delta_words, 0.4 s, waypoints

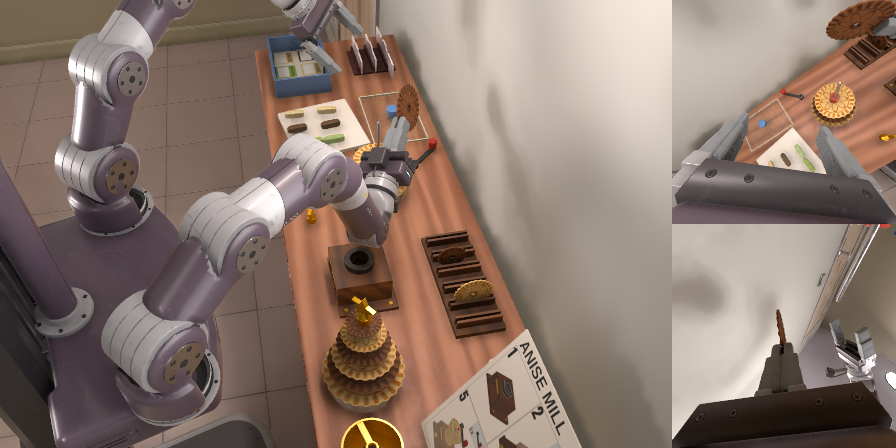R 102 778 982, 31 -33 89, -84 34 42, 4. L -3 736 1193, 64 77 1, -46 39 -79, 94. Base. Camera 1035, -2 73 68, 100 3 0

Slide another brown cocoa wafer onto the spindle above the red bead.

R left 10 down 1 away 19 tipnear 8 ccw 3 tipright 16 open 3 L right 0 B500500500
